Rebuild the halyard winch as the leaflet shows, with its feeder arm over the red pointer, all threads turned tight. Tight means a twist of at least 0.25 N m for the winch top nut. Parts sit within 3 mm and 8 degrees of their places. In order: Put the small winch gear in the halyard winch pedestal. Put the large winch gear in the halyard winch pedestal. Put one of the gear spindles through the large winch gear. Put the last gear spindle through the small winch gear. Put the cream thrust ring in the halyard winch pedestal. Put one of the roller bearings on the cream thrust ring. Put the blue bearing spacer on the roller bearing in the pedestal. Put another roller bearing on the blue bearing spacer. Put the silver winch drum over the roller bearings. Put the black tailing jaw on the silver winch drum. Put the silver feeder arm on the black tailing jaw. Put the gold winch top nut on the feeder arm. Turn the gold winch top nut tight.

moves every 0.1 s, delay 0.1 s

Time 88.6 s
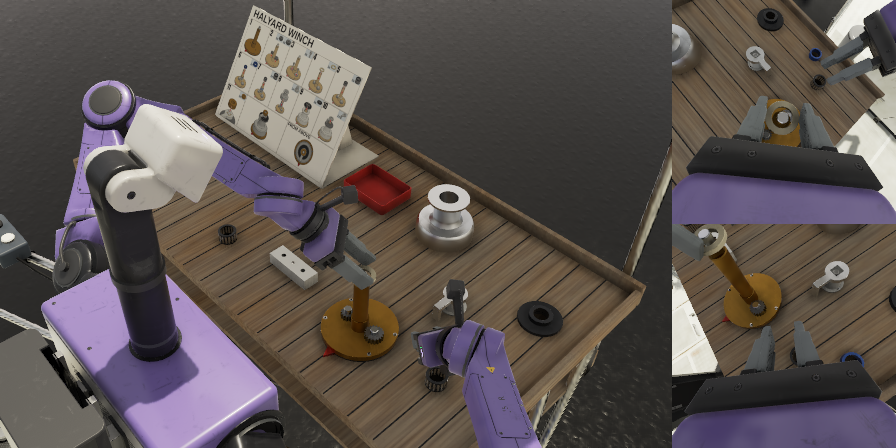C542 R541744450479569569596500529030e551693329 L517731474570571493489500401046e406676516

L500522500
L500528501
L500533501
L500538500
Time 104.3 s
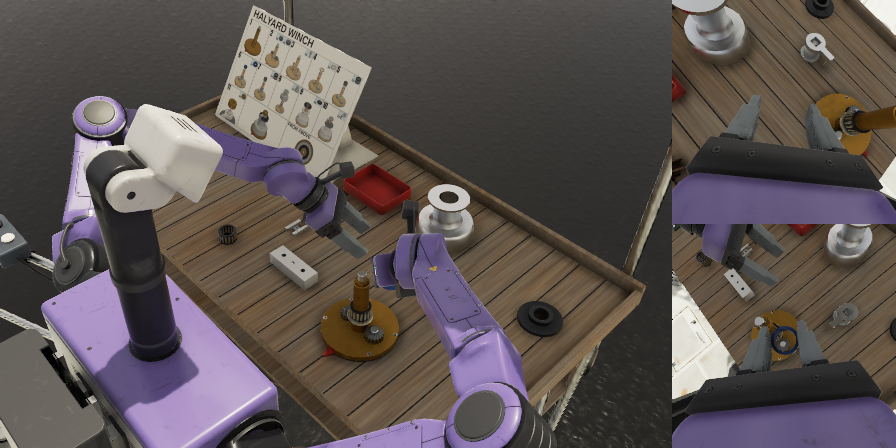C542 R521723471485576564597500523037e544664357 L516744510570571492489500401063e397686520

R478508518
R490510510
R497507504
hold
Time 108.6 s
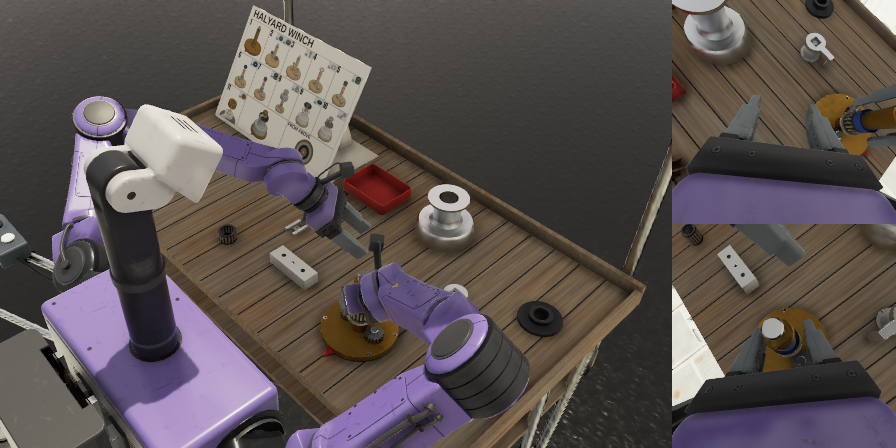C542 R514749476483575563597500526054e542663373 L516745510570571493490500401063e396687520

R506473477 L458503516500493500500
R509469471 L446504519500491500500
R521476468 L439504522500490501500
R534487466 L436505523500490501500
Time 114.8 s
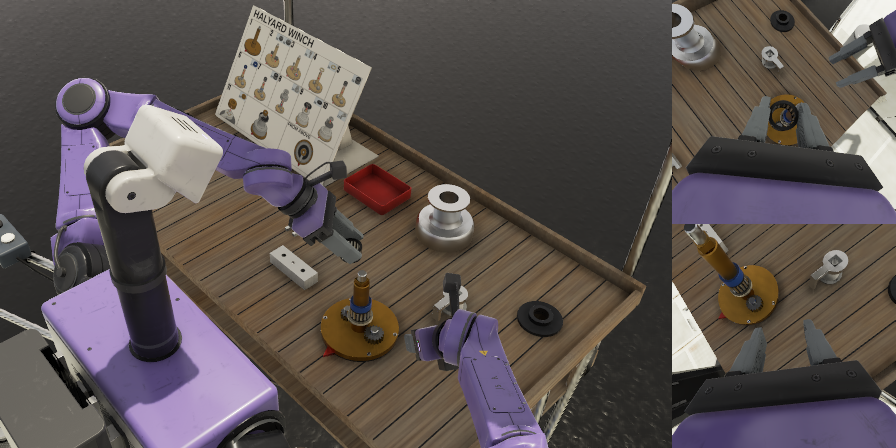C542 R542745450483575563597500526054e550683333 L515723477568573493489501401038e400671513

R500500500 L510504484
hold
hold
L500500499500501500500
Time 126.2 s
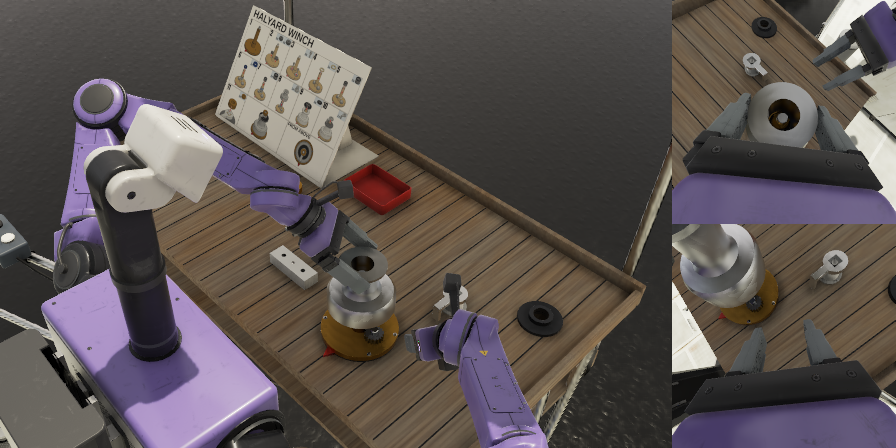C542 R541745450483575563597500526054e550683333 L517727474572568488484500401088e402674515

L499498500
L499497500
L499496500
hold
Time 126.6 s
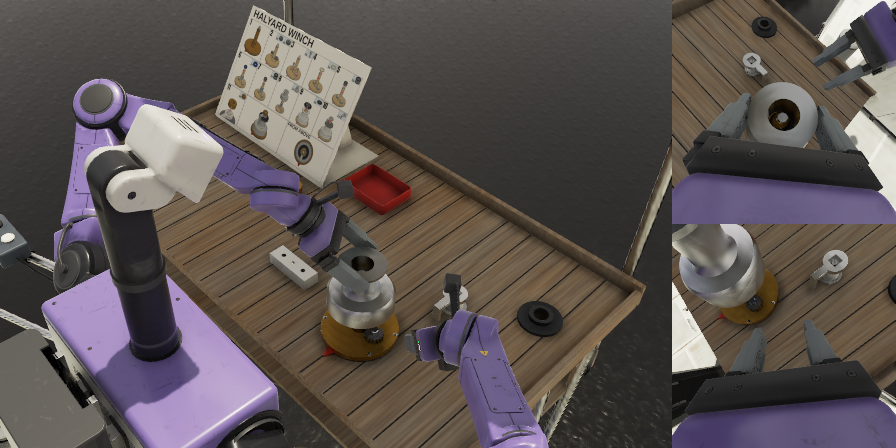C542 R542745450483575563597500526054e550683333 L517727474572568488484500401088e402674515

hold
L500498499
L500500500
L499502500
L499502500
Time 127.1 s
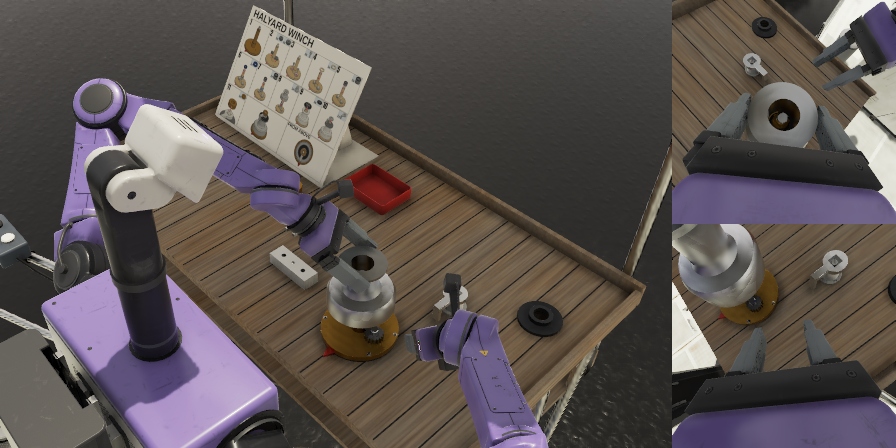C542 R542745450483575563597500526054e550683333 L517727474572568488484500401088e402674515

hold
hold
hold
L499505499
L499511499
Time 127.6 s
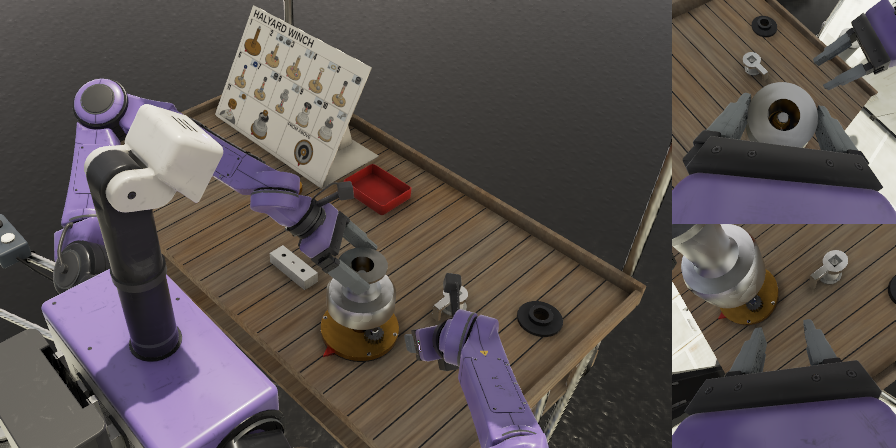C542 R542745450483575563597500526054e550683333 L517728474572568488484500401088e402674515

L499517499
L499519500
L499519500
L499519500
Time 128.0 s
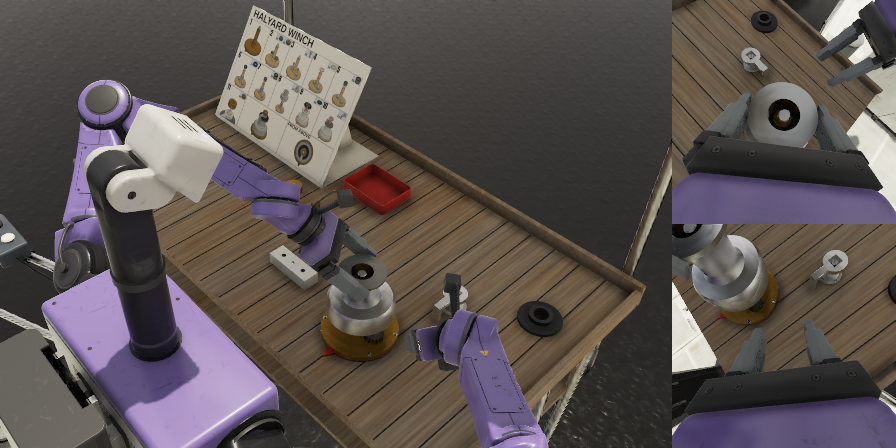C542 R542745450483575563597500526054e550683333 L517734474572568488484500401088e404676516

L499519500
L499518499
L498520500
L500513500
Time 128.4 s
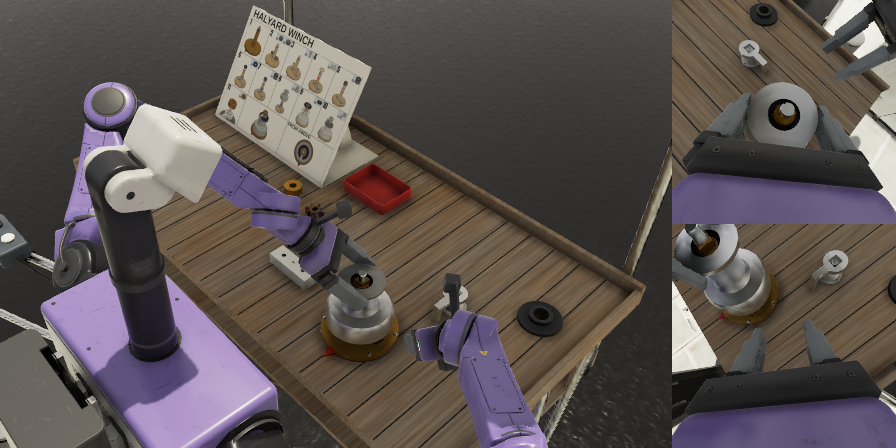C542 R541745450483575563597500526054e550683333 L517740474572568488484500401088e406678517

L499506500
hold
hold
hold
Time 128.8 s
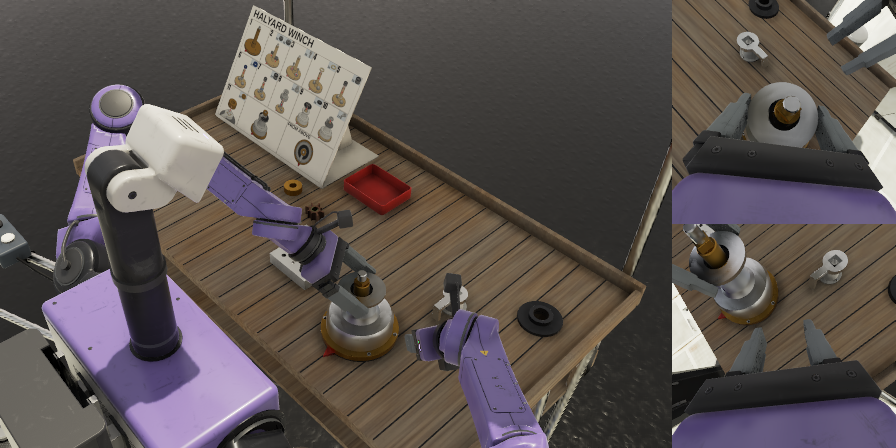C542 R542745450483575563597500526054e550683333 L517743474572568488484500401088e407679518

hold
L500500500500500500510
hold
hold
hold
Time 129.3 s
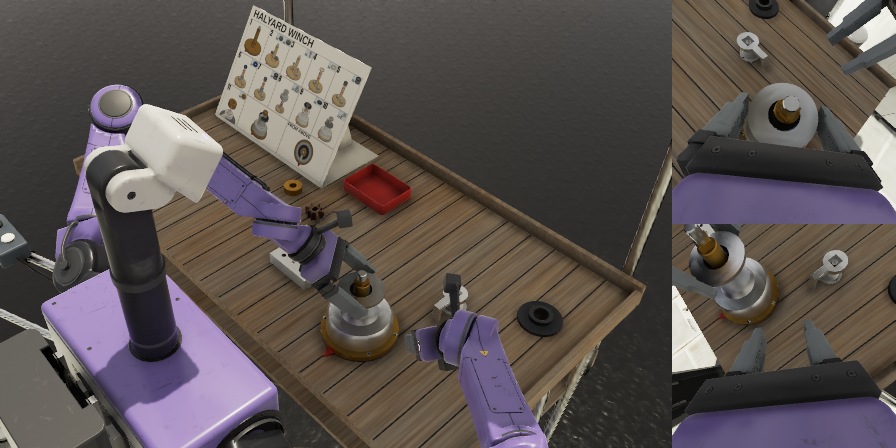C542 R541745450483575563597500526054e550683333 L517743474572568488484500401094e407679518

hold
hold
R510501506500503500514 L492492501
R523502512501506500500 L484484504
R539504520502511500500 L475474512
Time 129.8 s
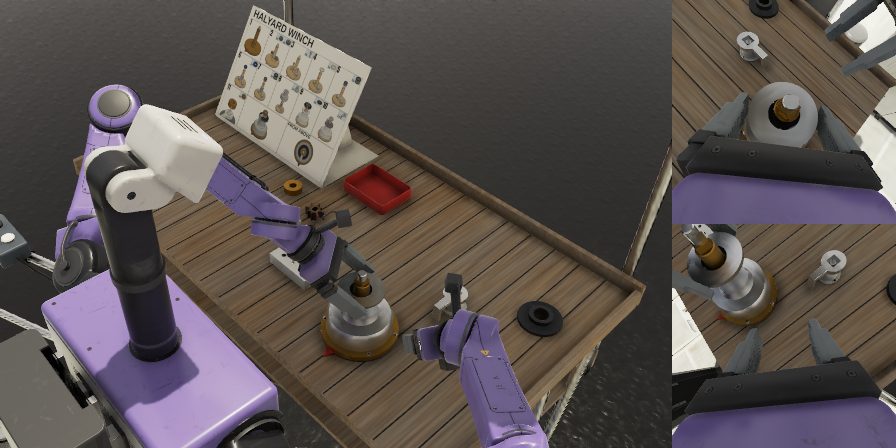C542 R544745451484575564597500524068e550683335 L515741474572568488484500401094e404679517

R550506526503514500500 L473469522
R558507530503517500500 L479471537
R562508531503518499500 L489478550
R564507532503519499500 L503494558
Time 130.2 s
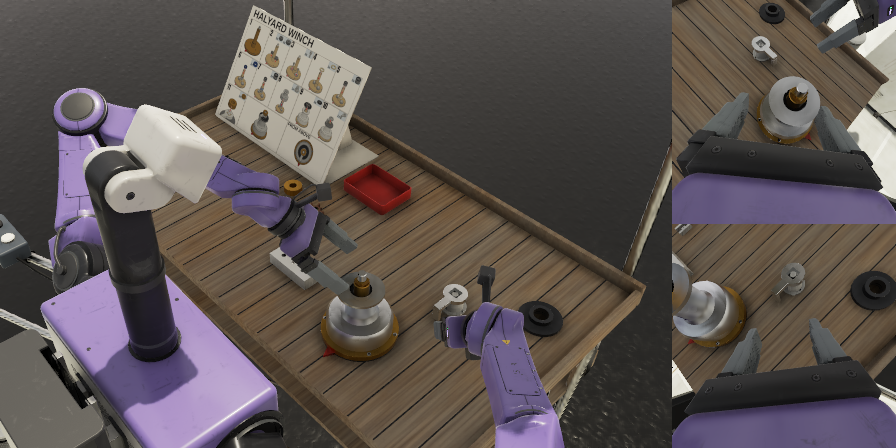C542 R562747461496573568600500506068e553682344 L507732485573568488484500401094e389682517

R564508532503519499500e506497540 L513510558
R564507532504519500500e505500542 L520525552
R564507531504519500500 L522533545
R563507530504518499500 L519532535
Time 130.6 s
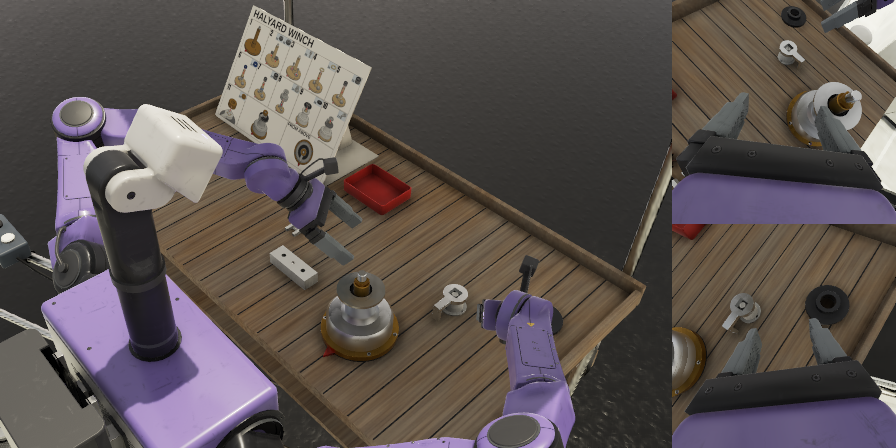C542 R583750471511571570599500485068e555682357 L513737503572568488484500401094e390687519

R559508529503517499500 L515526526
R545512524502513499500 L509515515
R530515518502509499500 L504507507
R515512510
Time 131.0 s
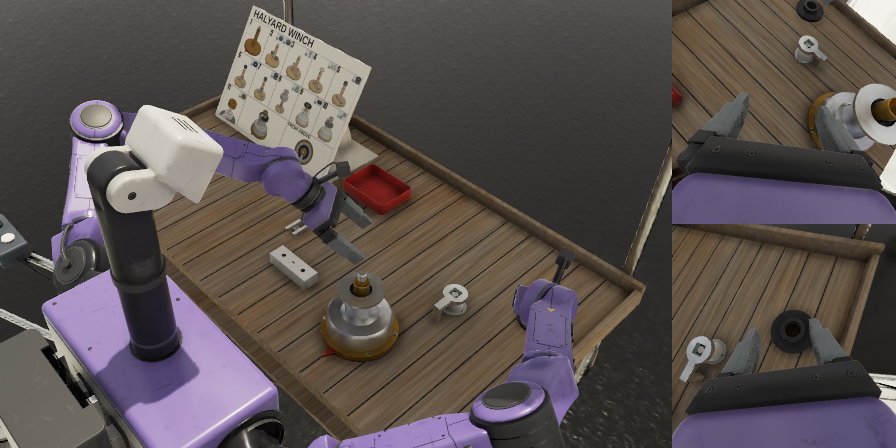C542 R600754480522569569595500469068e556687370 L516744510572568488484500401094e395689521

hold
R502501501
hold
hold
R501510504
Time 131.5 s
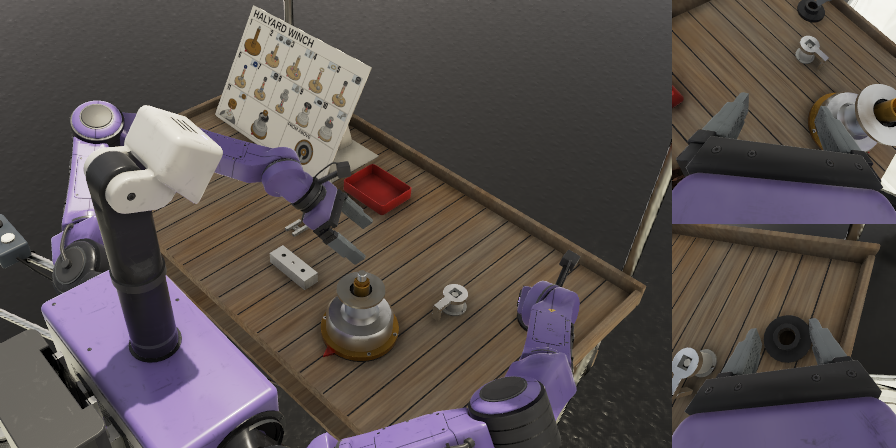C542 R601756482524568569595500468068e556688372 L516744510572568488484500401094e395689521

R502518507
R503525509
R504523509
R502516506
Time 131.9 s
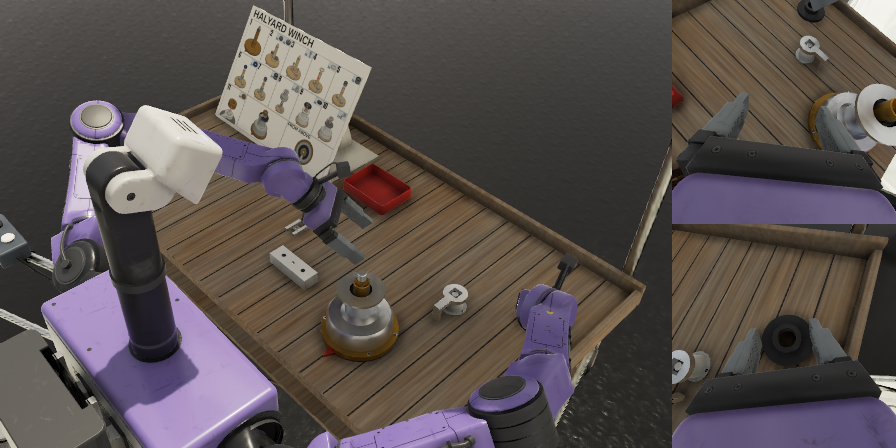C542 R602763484524568569595500468068e557693376 L516744510572568488484500401094e395689521

R501508503
hold
R500500500500500500460
R500499500500500500460
